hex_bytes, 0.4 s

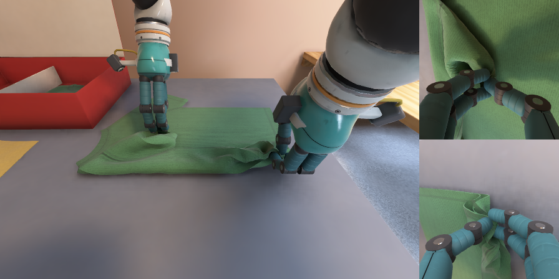R 119 204 227, 0 91 42, 0 42 -91, 0, tips 0 -4 142, 12 7 144, -12 7 145. L -101 206 312, 0 93 -37, 0 37 93, 0, tips 0 2 142, 12 -7 146, -12 -3 143. Base. Head 0 38. Camera 1035, 0 62 79, 100 0 0

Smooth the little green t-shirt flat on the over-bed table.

83B84679D7697FF7FEFFF80080080080080080080080080083D8387E8800800800FFF8008008008008107F980080F801800800800800800
